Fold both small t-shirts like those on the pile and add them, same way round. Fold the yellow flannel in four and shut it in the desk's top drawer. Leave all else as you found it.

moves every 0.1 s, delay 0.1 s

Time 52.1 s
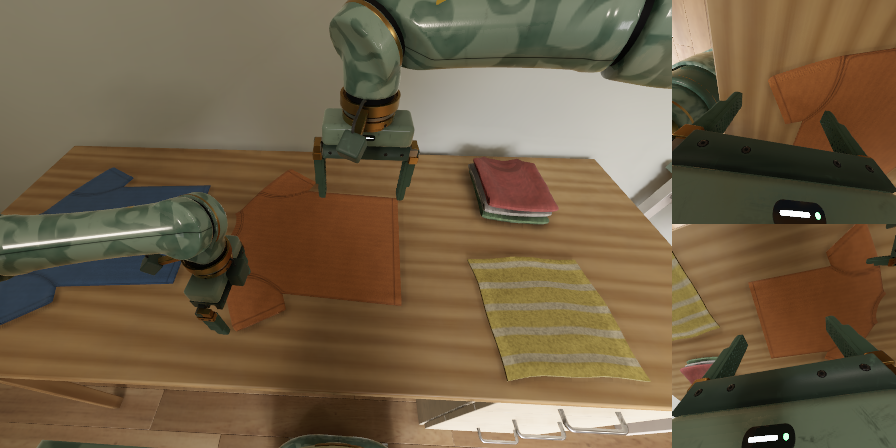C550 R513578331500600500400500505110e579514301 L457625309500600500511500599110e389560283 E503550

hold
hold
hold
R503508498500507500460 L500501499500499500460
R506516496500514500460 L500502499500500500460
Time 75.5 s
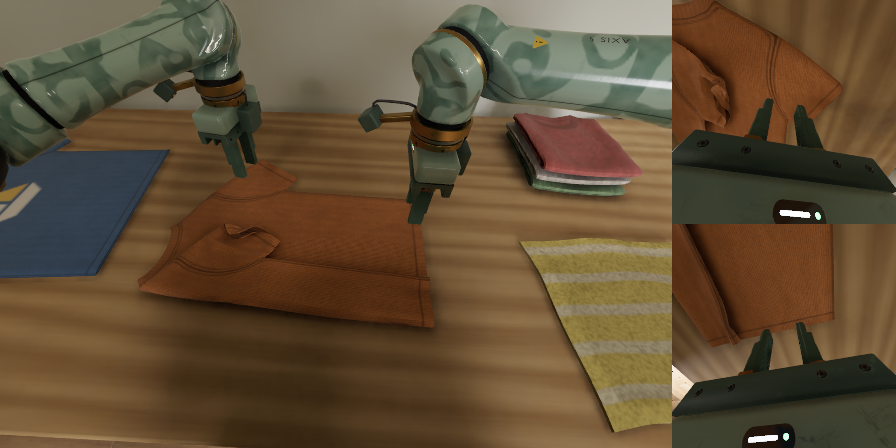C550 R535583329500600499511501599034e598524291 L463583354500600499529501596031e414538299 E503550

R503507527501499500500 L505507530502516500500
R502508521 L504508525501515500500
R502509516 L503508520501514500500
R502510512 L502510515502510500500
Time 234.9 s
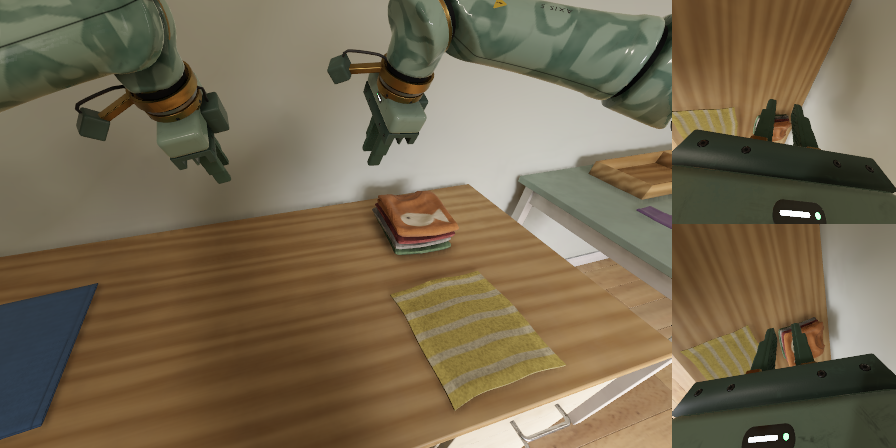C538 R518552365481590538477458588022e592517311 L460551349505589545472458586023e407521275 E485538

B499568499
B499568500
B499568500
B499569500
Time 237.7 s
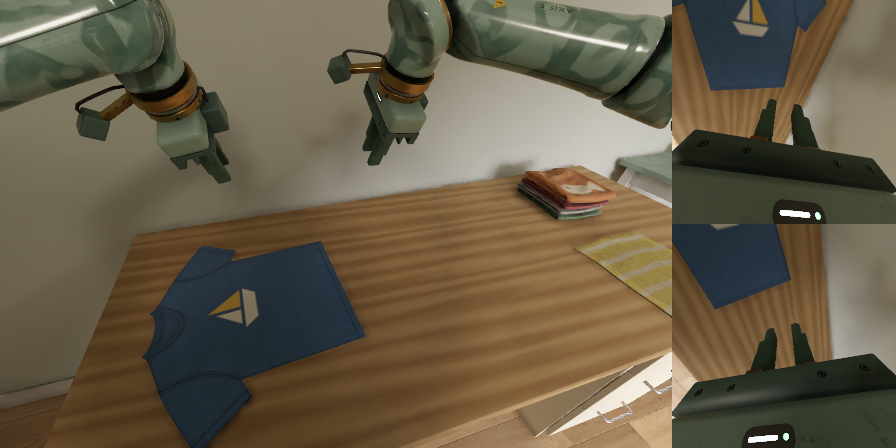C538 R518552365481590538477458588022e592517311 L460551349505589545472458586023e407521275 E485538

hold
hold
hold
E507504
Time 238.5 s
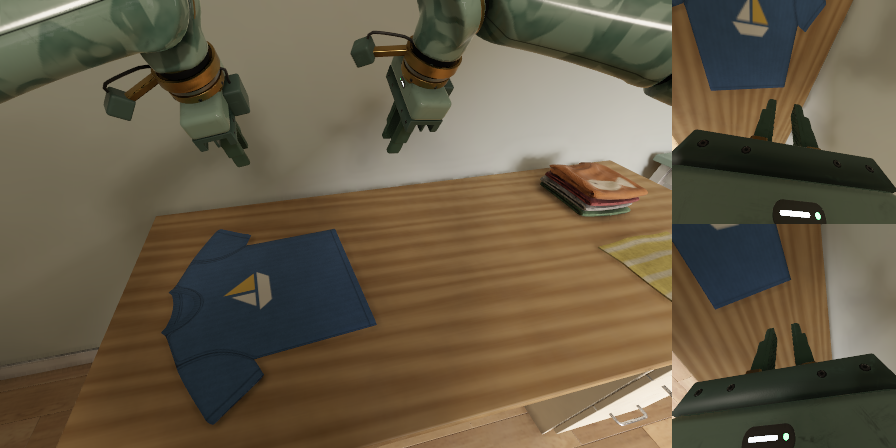C542 R531550364485590540486458590022e600515303 L472550353509589544480458589023e412520284 E490542

hold
hold
hold
hold
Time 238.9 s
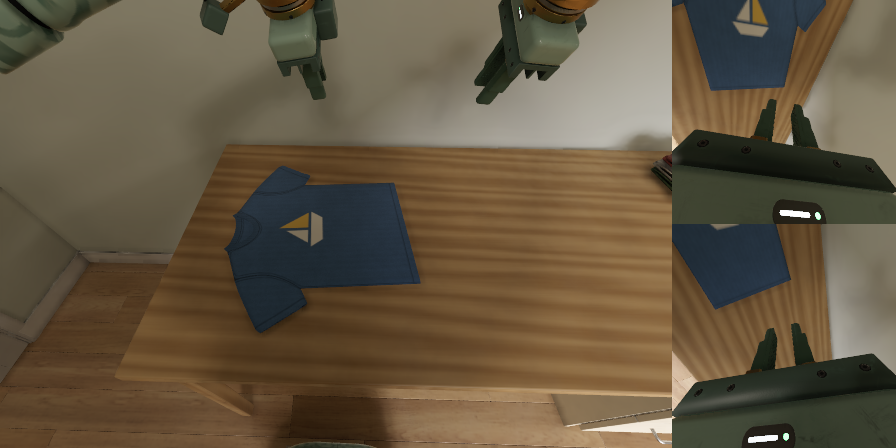C550 R559547357493590542505458591022e613512283 L499547359519589541500458591023e426517305 E503550

hold
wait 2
R495515492498500499510 L491516485498497500510
R491531485496499499500 L483532470495493501500
R488538482495499499500 L479538464494492501500
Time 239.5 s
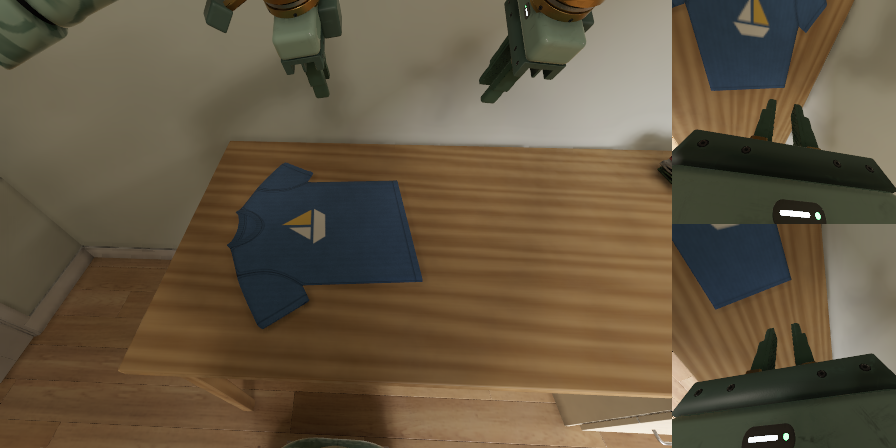C550 R560548356494590542506458591022e614513283 L499547359519589541500458591023e424518305 E503550

R489536483495500499500 L481537466494492501500
R491535484494500499500 L482537467493492501500
R491534485494499499500 L482536468493492501500
R491534485495499499500 L483535470493492501500
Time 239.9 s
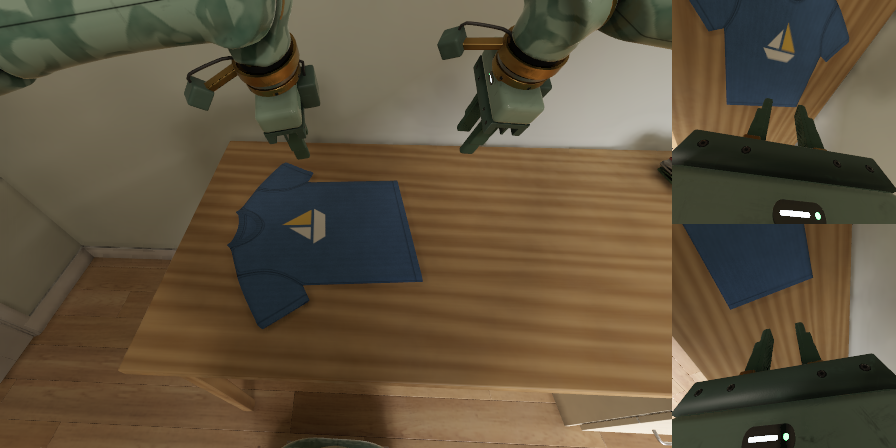C550 R555566349495594534504466594032e614519285 L491565343513593535488466593033e414522302 E503550

R491533485495499499500 L484534471493492501500
R492532486495499499500 L485533473493492501500
R492531487495499499500 L486532474494492501500
R492531488494499499500 L486531476494492501500
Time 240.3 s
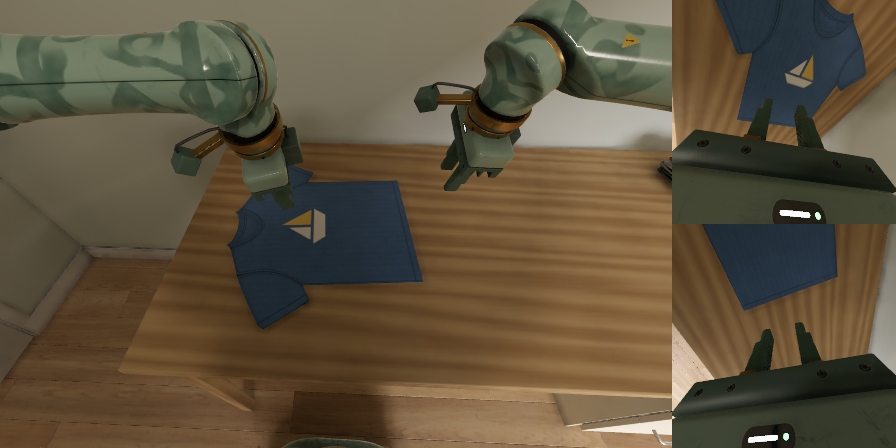C550 R551580343497596527502473596032e613525287 L484580331508596528477475594033e408526300 E503550

R493531488494499499500 L487531477494492501500
R494530489495499499500 L488530479494492501500
R495529490495499499500 L490530480494493501500
R495529491495500499500 L490529482494493501500
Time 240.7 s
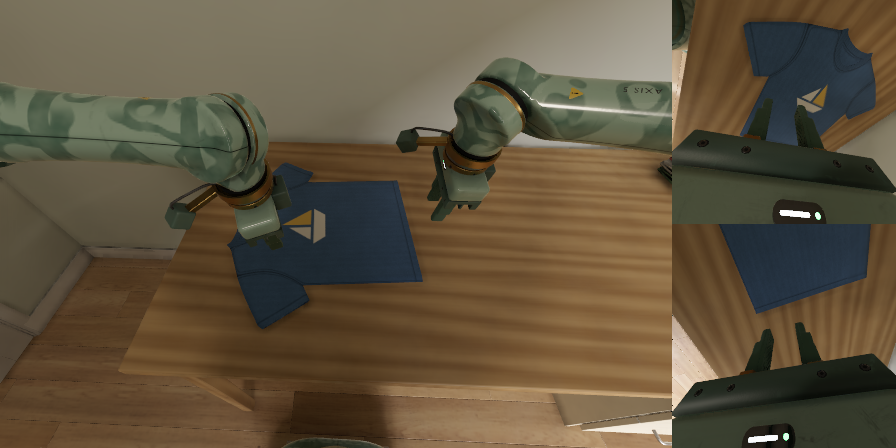C550 R548594338498598519500481598032e611531290 L478594321504598520466482592033e404532299 E503550

R495528491495500499500 L491528483494492501500
R496527492495499499500 L492527485494492501500
R497527493495499499500 L494527486494492501500
R497527493496499499500 L494527488495493500500
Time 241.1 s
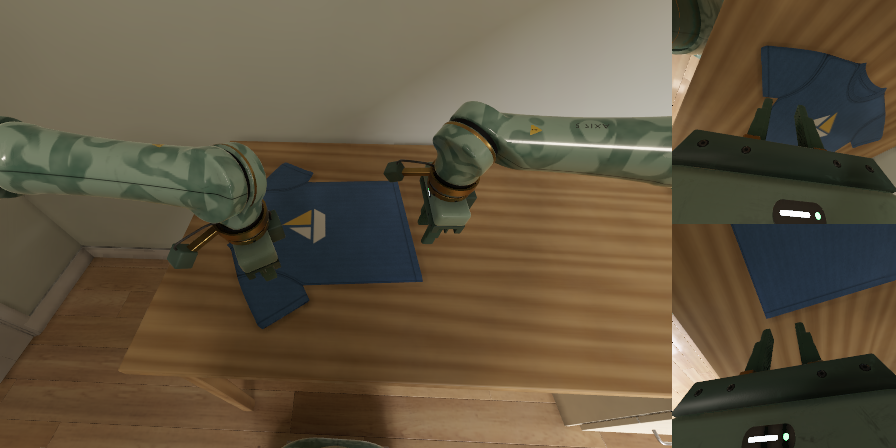C550 R546605334499599512500488599032e608537292 L475605315502599513457489590033e403538298 E503550

R498526494496499500500 L495526489496495500500
R498525495497499500500 L495525491497496500500
R498524495498500500500 L496524491497496500500
R498524495498500500500 L496524492497497500500
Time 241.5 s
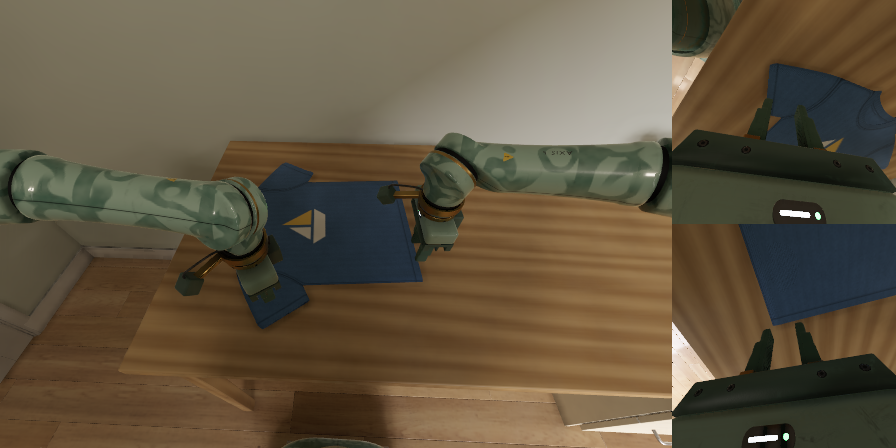C550 R545618332500600505498495600032e605543294 L472618310500600506448495585033e402545297 E503550

R499523496497499500500 L497523493497497500500
R499522497497499500500 L498522495498497500500
R499520497 L498520496498497500500
R500512497499500501500 L499512497
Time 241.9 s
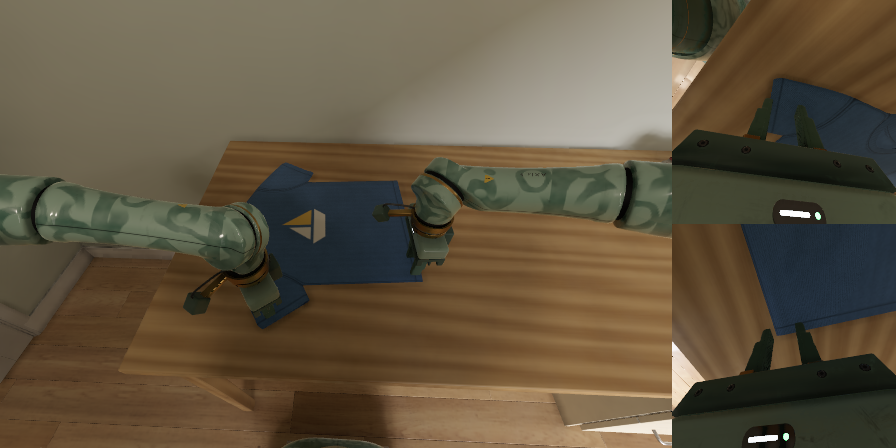C550 R544628330500600501497499600032e603549294 L471629307500600501444499583033e402551296 E503550

R500504499
R500500500500500500500
hold
L500500500
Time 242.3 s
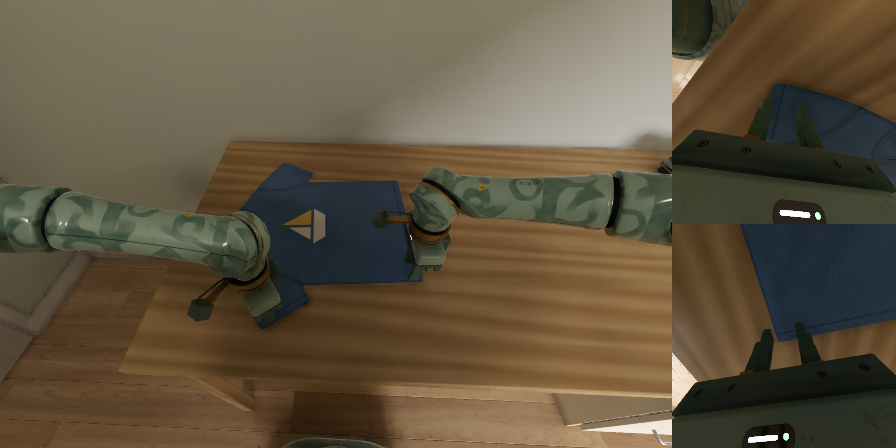C550 R544632330500600500497500600032e602551294 L471632306500600500443500582033e402553296 E503550

R500503500 L500504500
R500507500 L500508499
R500510500 L500509499
R501509501 L500509500
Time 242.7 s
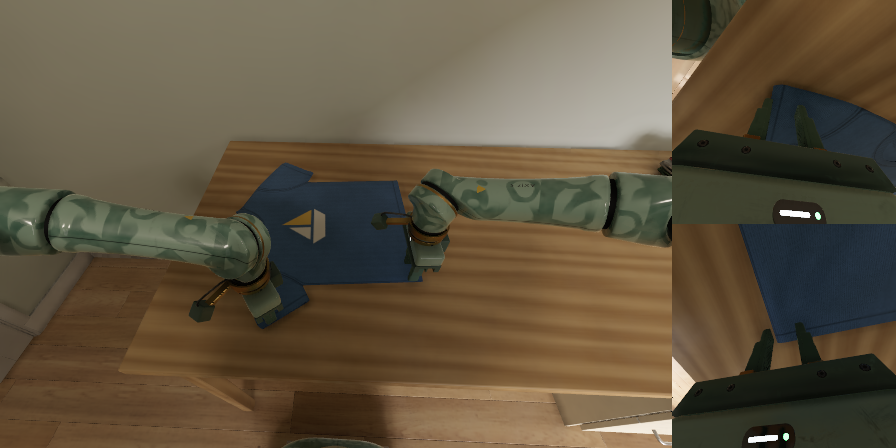C550 R544633330500600500497500600032e602552294 L471634306500600500443500582033e402554296 E503550

R501509501 L500509500
R500508500 L500508499
R500505500 L500505499
hold
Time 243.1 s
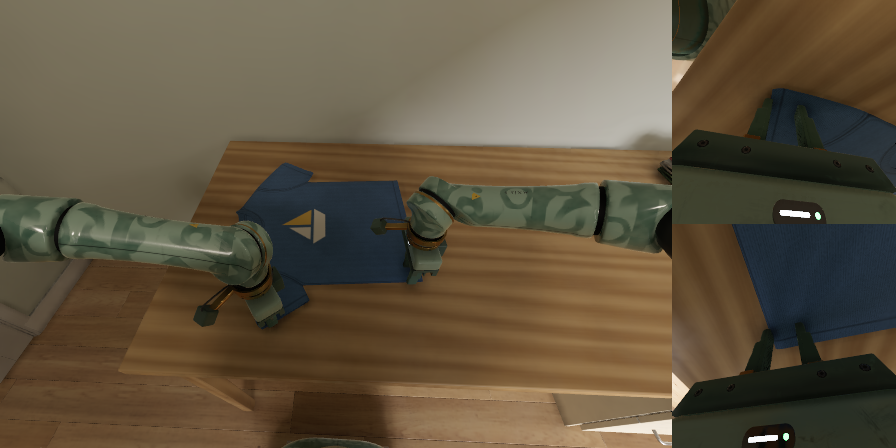C550 R544637330500600500497500600032e601554294 L471637306500600500443500582033e403557295 E503550

hold
R500501500500500500491 L500502499500500500491
hold
R500501499500500500491 L500502500499500500491
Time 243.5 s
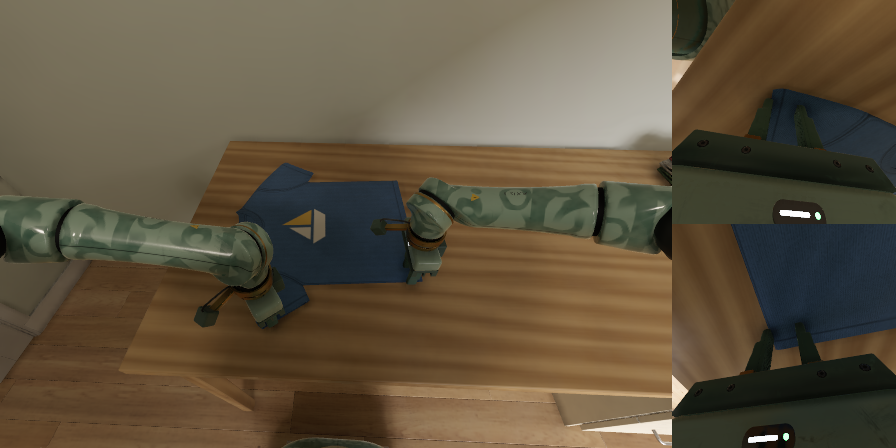C550 R544638330500600501497499600024e601554294 L471637306500600501443499582024e403557295 E503550

hold
R501502499499500500493 L499502500500500500493
hold
R501501499499500500497 L500502499500500500497
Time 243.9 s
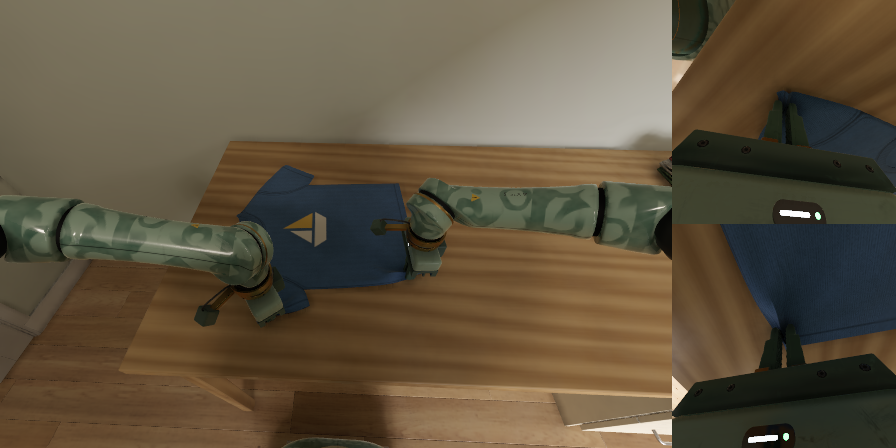C550 R544638330500600501497499600008e601554294 L471637306500600500443500582007e403557295 E503550

hold
hold
hold
R500502500500500499497 L500502499500500500497
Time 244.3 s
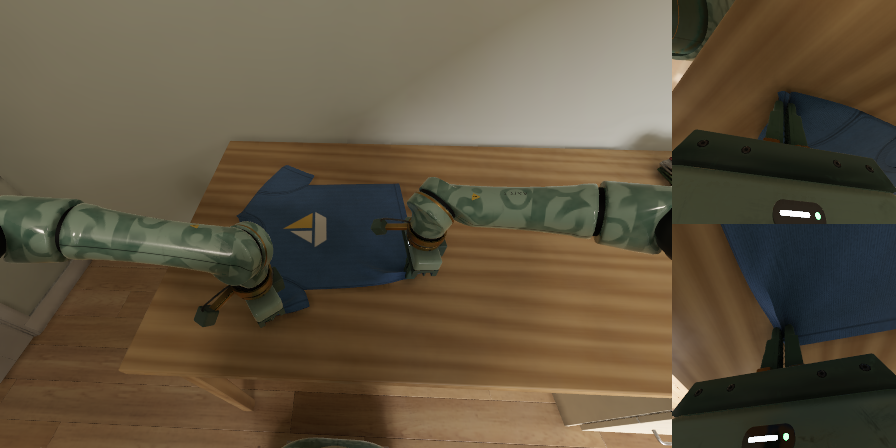C550 R544638330500600500497500600005e601554294 L471637306500600500443500582004e403557295 E503550

hold
R501501499500500500500
hold
hold
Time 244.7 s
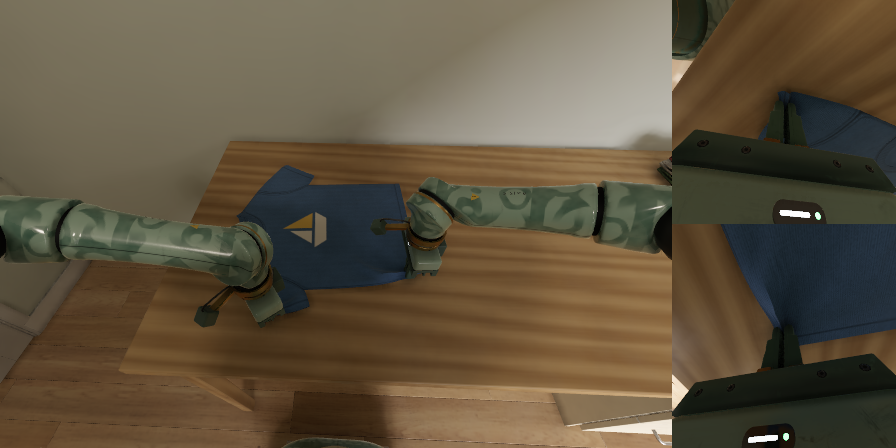C550 R544638330500600500497500600004e601554294 L471637306500600500443500582004e403557295 E503550

hold
hold
R501495497502501500500 L500489501501501500500
R502488494503502500500 L500475503502503500500
R502482492504502500500 L501467503503505500500
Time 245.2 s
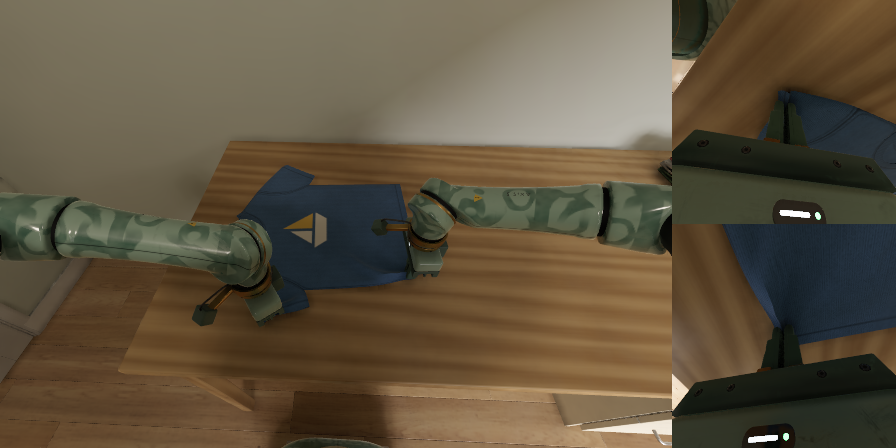C550 R544637330500600501497499600004e602554294 L471636306500600501443499582004e403556295 E503550

R502481491504502500500 L501466502503505501500
R502480491504502500500 L501467503503505501500
R502479492504502499500 L501466503503505500500
R502478491504502499500 L501466501503504500500
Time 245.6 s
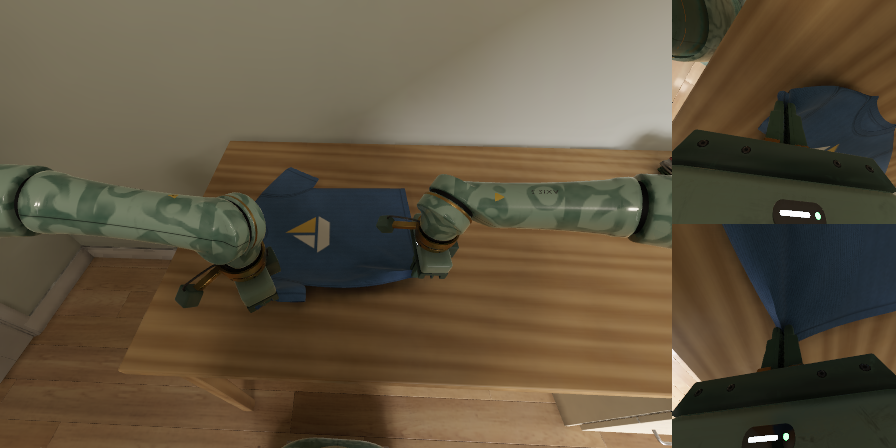C550 R545628326500600508501492600004e607549292 L471620308500600506450495587004e401547296 E503550

R501477491504502500500 L500466500503504500500
R501476491503502500500 L501465500502505501500
R501475491503501500500 L501465500502506501500
R501473491 L501464500502506501500
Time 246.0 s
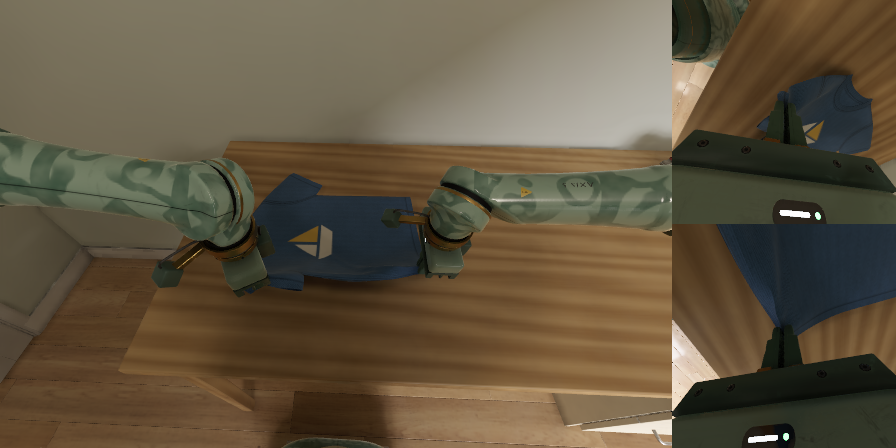C550 R546618323501599514503486599004e611544290 L471605309500599510456491590004e400538296 E503550

R501471491502500500500 L501462499501507501500
R501470490 L501462498500507501500
R501468490502500499500 L501461498501507501500
R501466490 L500461497501507501500
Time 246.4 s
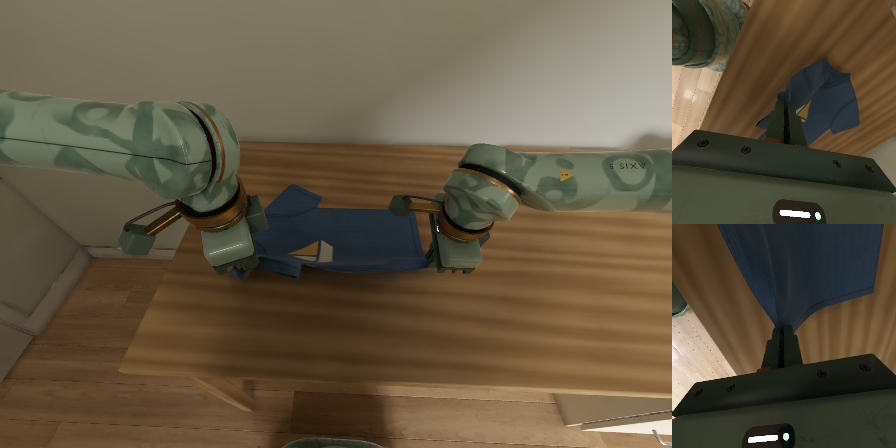C550 R547605319500599517503483599004e614537288 L472589308500599512466489593004e399527295 E503550

R500465490502500500500 L500461497501507501500
R500466489 L501461497501507501500
R500466489501500500500 L501461497501507501500
R500466490501500499500 L501463497501507501500
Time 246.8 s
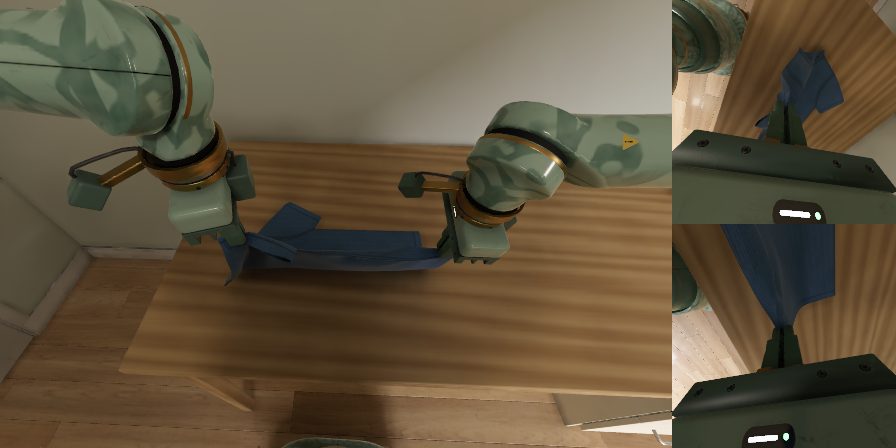C550 R547592315500598519503481598004e616529285 L472574307500599513475487596004e399516292 E503550

R500467490502500499500 L500464497501506501500
R500467489502500500500 L500464496503506501500
R500467488503500500500 L500463495505506501500
R499466487503500500500 L500463494506505501500e499483490
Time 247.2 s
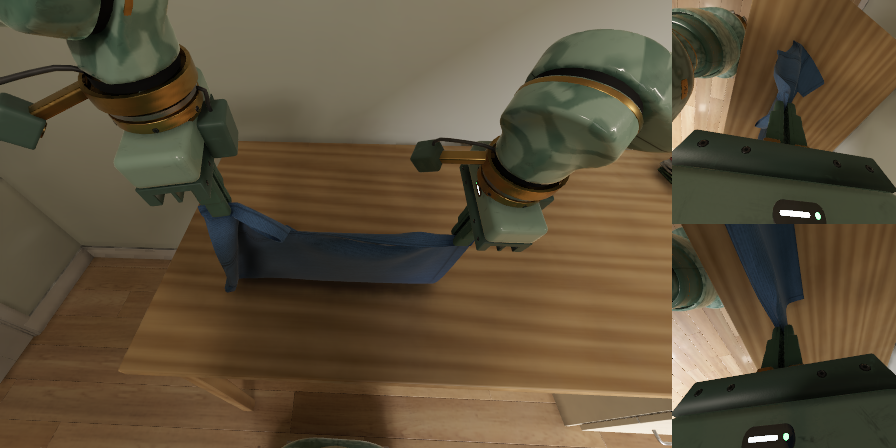C550 R547576310500598522503478597004e617521282 L472556305500599517485483597004e400507288 E503550

R499465487 L499463494506505501500e501482489
R500466488502500499500 L499465493506505501500
R500466488503501499500 L500465493506505501500
R499467487503500500500 L500466492506505501500
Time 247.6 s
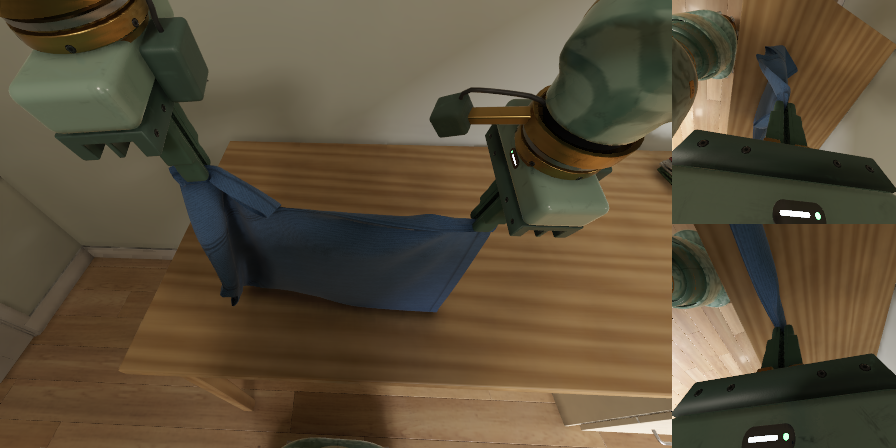C550 R547561305501597526503474596004e618513279 L472540303501597526493474596004e400499283 E503550

R499469487503500500500 L500468492506505501500
R500472488 L500471492506505502500
R500474489502500500500 L500474493506505501500
R499476490502500500500 L500476494506504501500
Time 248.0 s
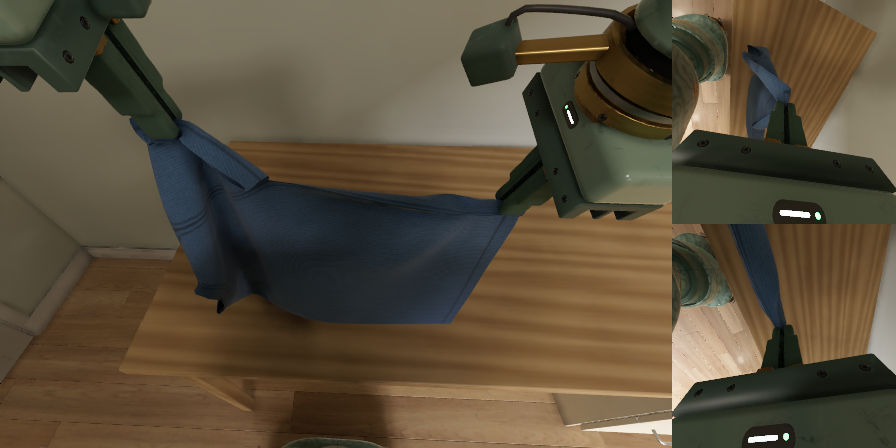C550 R546548299501596529504471596004e618506275 L472527299501594534500466594004e400491277 E503550

R499479490502500500500 L499478494506502501500
R500482491502500499500 L499481494506501500500
R500483492502500499500 L500483495506500500500
R499485492502500500500 L500485495505500500500
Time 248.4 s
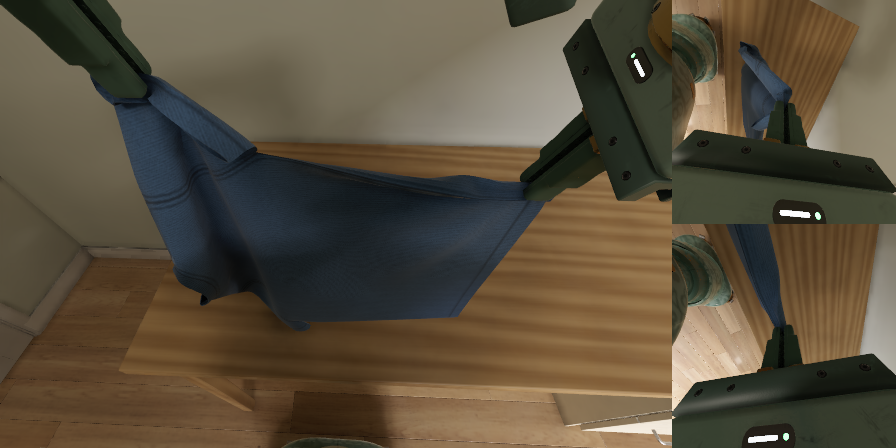C550 R546539295501595532503468595004e617501272 L472518297502591542503458591004e400487272 E503550

R499488492502500500500 L500488495505500500500
R500493495 L500493496
R500497498 L500497498
hold
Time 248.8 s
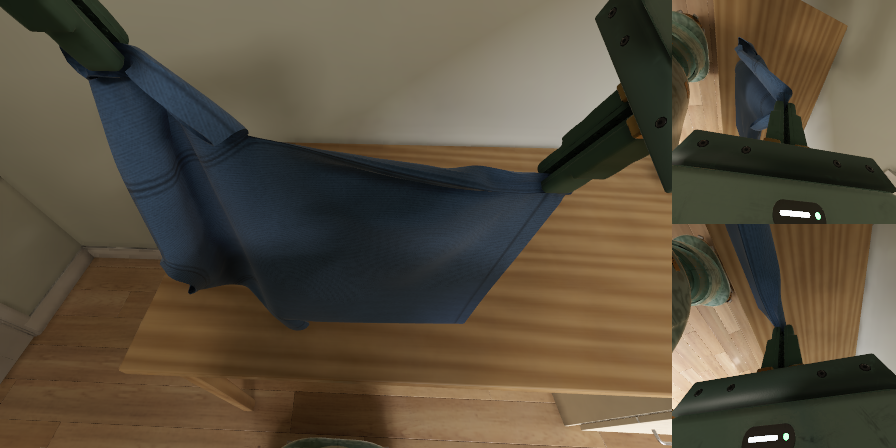C550 R546535293501594534503466594004e617498271 L472514295501588547503453588004e400484269 E503550

hold
hold
hold
hold
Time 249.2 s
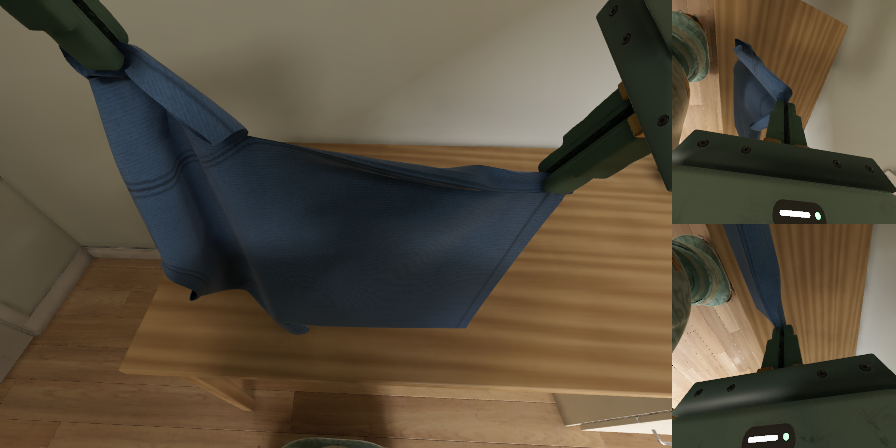C550 R546535293501594534503466594004e616497270 L472514295501588547503453588004e400484269 E503550

hold
hold
hold
hold
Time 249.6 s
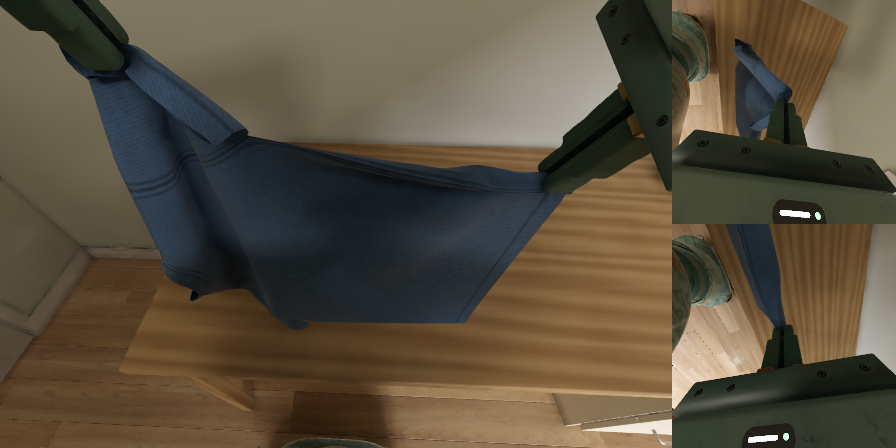C550 R546535293501594534503466594004e616497270 L472514295501588547503453588004e400484269 E503550

hold
hold
hold
hold
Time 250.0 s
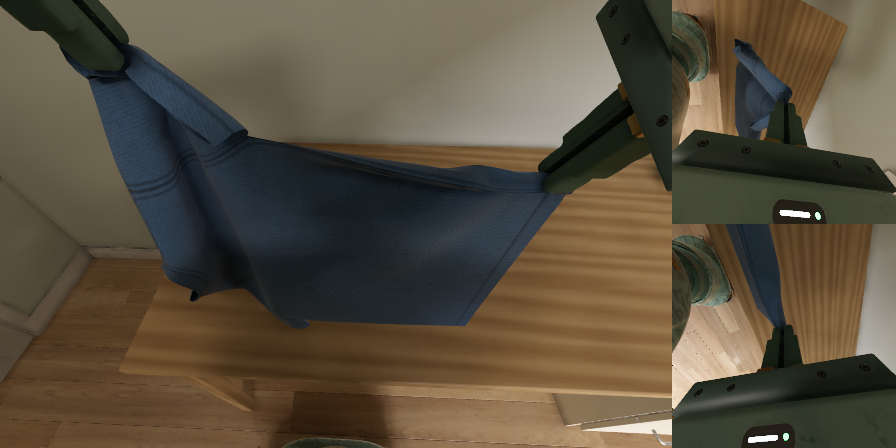C550 R546535293501594534503466594004e616497270 L472514295501588547503453588004e400484269 E503550

hold
hold
hold
hold
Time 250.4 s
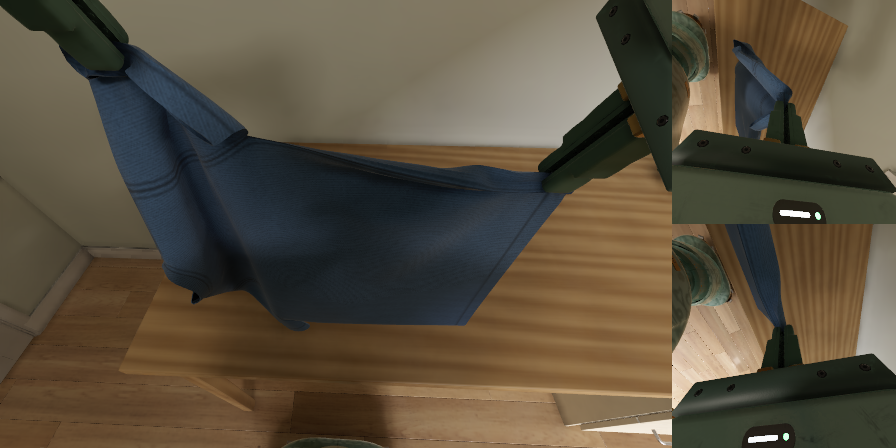C550 R546535293501594534503466594004e616497270 L472514295501588547503453588004e400484269 E503550

hold
R501505512501500500500 L500505514500501500500
R501511524502500500500 L501511528
R501515531502500500500 L502515535501502501500
R501515530502500500500 L502515534501502501500
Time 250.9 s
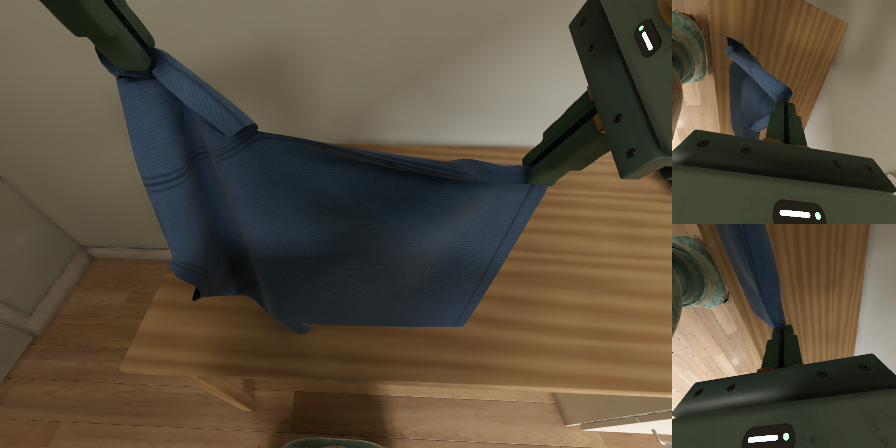C550 R546538299501594535503465594004e617499272 L472517303502589546504454589004e401487273 E503550

R501515527503500500500 L501515530501502501500
R501516525 L501516529501502501500
R501517526502500500500 L501518530502502501500
R501518526502500500500 L502520530502503501500
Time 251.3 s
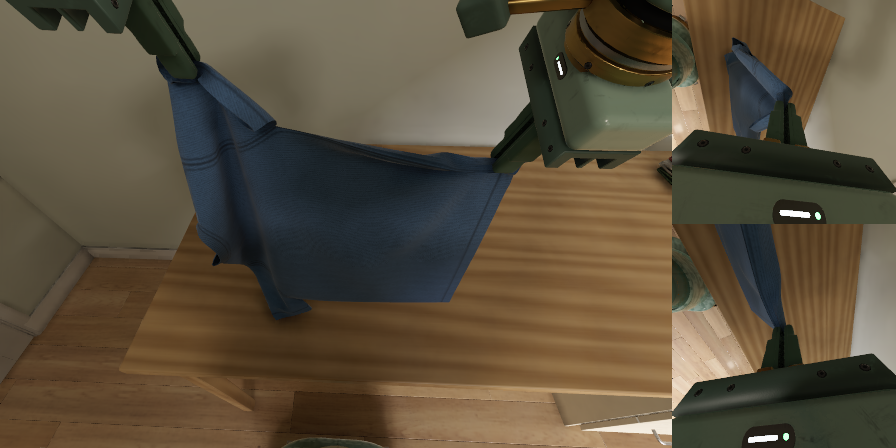C550 R547546311502593537503463593004e616504276 L472524317501588547508453588004e402494281 E503550

R501520524502500500500 L502521528502503501500
R501520523503500501500 L501521527502503501500
R501521523 L501521527502503501500
R501522524502500500500 L502522527501503501500
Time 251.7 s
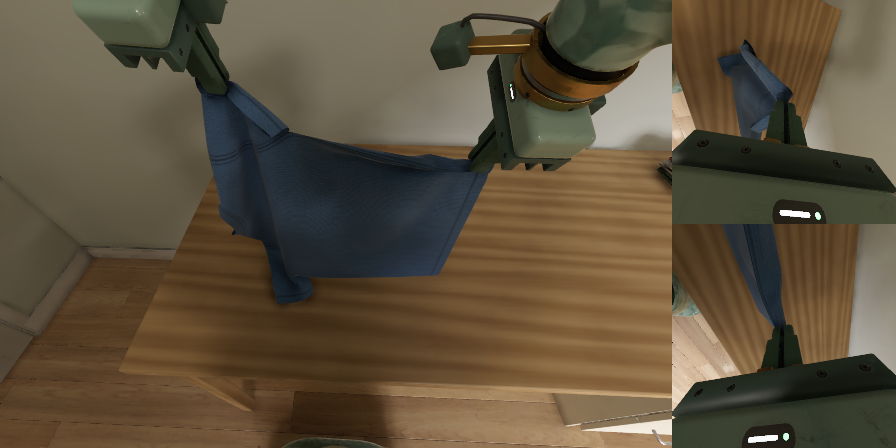C550 R547554322501592540504460592004e616509279 L473534329502587548512452587004e402503288 E503550

R501522523 L502523527501502501500
R501522523502500500500 L501524527502502501500
R501522522 L501523527503503501500
R501522522502500500500 L501522527503503502500
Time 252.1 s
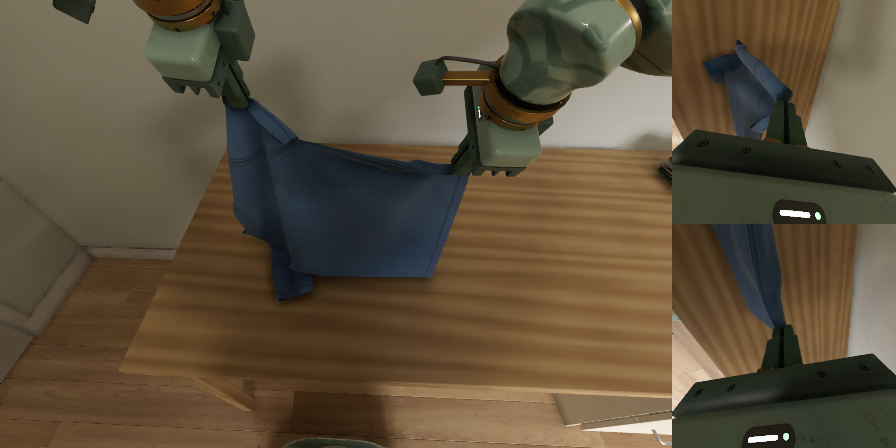C550 R547563331502591541503459591004e615515283 L473543340502587549515451586004e404513294 E503550

R501521522502500500500 L501523526503503502500
R501521522502500500500 L501523526504503501500
R501522522502500500500 L501523525504503501500
R501522521502500500500 L502523525504503501500
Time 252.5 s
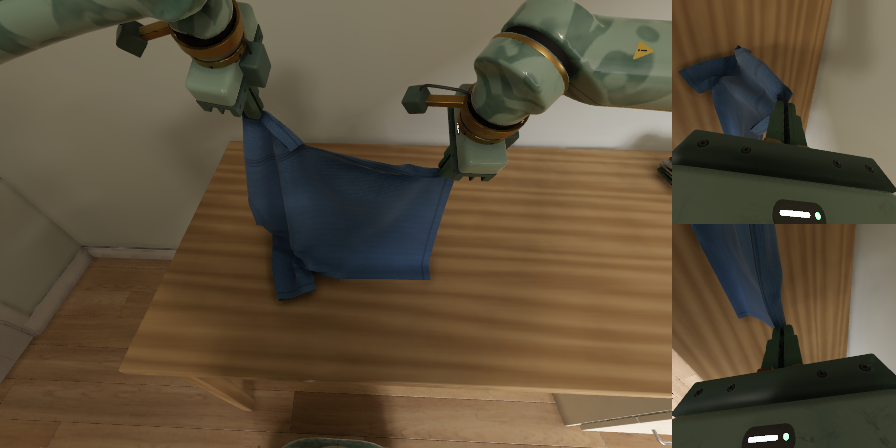C550 R548574342502590543503457590004e613521287 L474555353502585553520448583004e406523298 E503550

R501522521 L502523525504503501500
R501522521502500500500 L501524525504503502500
R501523521 L501525526504502502500
R500523521502500501500 L501524526504502501500
